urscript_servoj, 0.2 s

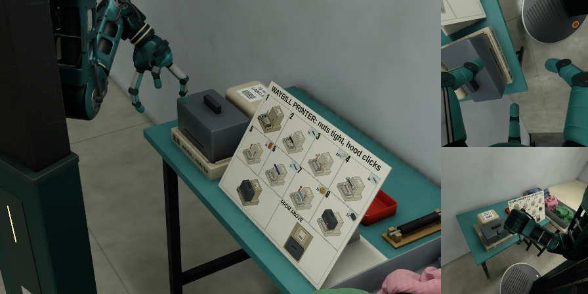R joints -27 -21 139 -50 -110 -103, 276 -7 224, 13 -6 -99, -35 93 -10, 105, tips 0 -61 152, 53 30 152, -53 30 152. Torso joints 828. Base. Camera -697 -1009 994, 64 53 -55, 64 -77 0
servoj([-0.4795, -0.3632, 2.4347, -0.8725, -1.9182, -1.7988])
rq_move(73)
set_thumb([0.000, -0.061, 0.152])
set_index([0.053, 0.030, 0.152])
set_middle([-0.053, 0.030, 0.152])
set_torso([0.828])
set_base([0.000, 0.000, 0.0000])

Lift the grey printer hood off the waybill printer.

servoj([-0.4861, -0.3699, 2.4409, -0.8747, -1.9209, -1.7933])
set_index([0.053, 0.031, 0.152])
set_middle([-0.053, 0.031, 0.152])
set_base([0.045, 0.001, 0.0405])
